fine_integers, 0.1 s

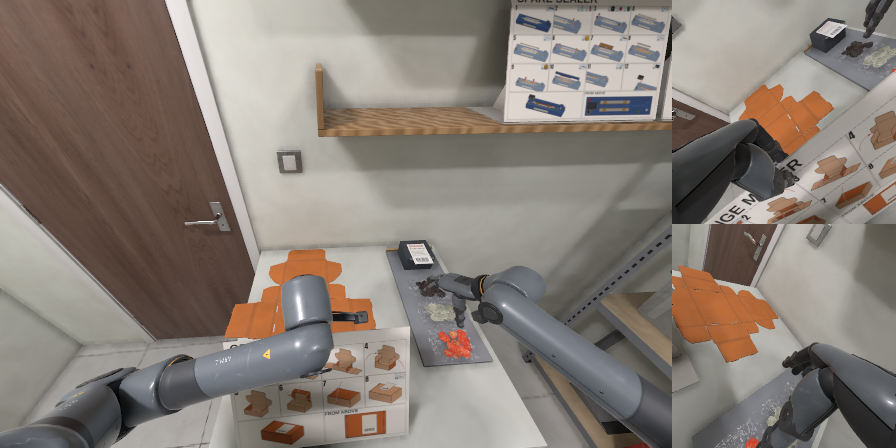R 542 -231 1009, 0 0 -100, 80 60 0, 96, tips 17 -13 122, 29 106 123, 6 107 125, -18 107 121. L 378 82 1054, -30 -5 -95, -93 -20 30, 0, tips 17 -38 123, 24 -51 125, 6 -52 124, -13 -53 121. Base. Head 8 38. Camera 136 12 1586, 78 11 -62, 14 -99 0
54159,-23085,100890,14046,28073,41,9600,1690,-1279,12191,2906,10603,12347,560,10709,12458,-1798,10692,12104,37809,8163,105405,22494,-18230,-2983,0,1657,-3843,12316,2385,-5148,12513,560,-5217,12427,-1306,-5256,12130,0,0,0,1403,6638

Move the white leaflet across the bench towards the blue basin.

54150,-23088,100911,14045,28072,40,9600,1682,-1266,12195,2905,10594,12351,560,10697,12462,-1797,10676,12109,37875,8141,105783,22542,-18271,-2926,0,2176,-6986,10717,2188,-3129,11517,560,-4440,11942,-1261,-4727,11951,0,0,0,1401,6644
